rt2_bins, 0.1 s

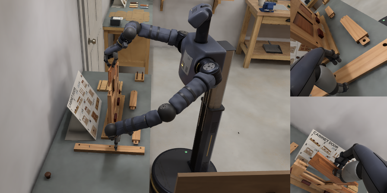R 566 -50 457, 0 0 -100, 97 -26 0, 1, tips 16 38 125, 24 54 125, 6 52 125, -10 43 56, -22 42 51. L 575 192 59, 0 1 -100, 26 97 1, 59, tips 15 -10 124, 24 -83 125, 7 -84 126, -10 -40 66, -21 -39 60. Base. Camera 759 1440 1268, -22 -80 -56, -97 23 5

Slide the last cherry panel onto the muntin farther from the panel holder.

0 128 128 126 129 130 137 255 128 128 128 128 128 128 128 128 128 128 128 128 128 128 128 128 128 128 128 128 128 98 128 128 128 128 128 128 128 128 128 128 128 128 128 128 128 128 128 128
